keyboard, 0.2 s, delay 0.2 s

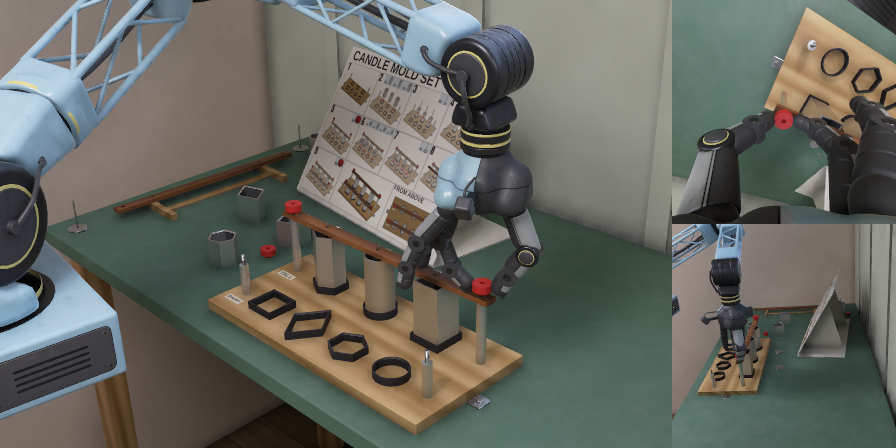R 161 572 1033, 0 100 1, -90 0 44, 23, tips 0 -24 175, 30 94 176, 0 21 177, -30 95 176. Base. Camera 719, -2 43 90, 100 5 0

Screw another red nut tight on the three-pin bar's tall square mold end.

> r1 q18 z7 thumb 0 -4 0 index 0 2 -1 middle 0 3 0 ring 0 2 -1
